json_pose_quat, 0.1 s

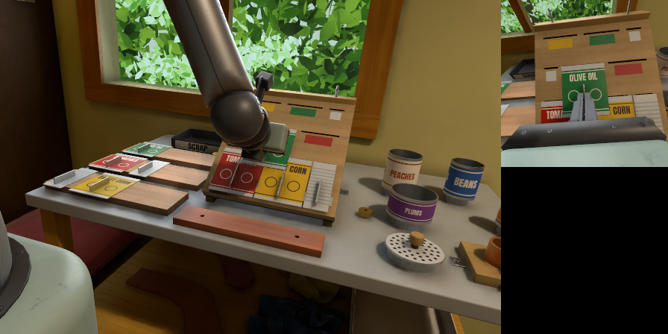R 613 -90 124, 89 2 -45, 1 -100 -1, 2. Base. Camera -46 -257 326, 90 27 -34, 31 -95 6
{"arm": {"position": [0.613, -0.090, 0.124], "rotation": [0.009, -0.851, -0.002, -0.525], "gripper": 0.002}, "base": [0.000, 0.000, 0.000]}

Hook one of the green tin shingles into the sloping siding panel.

{"arm": {"rotation": [0.009, -0.852, -0.002, -0.524], "gripper": 0.020}}
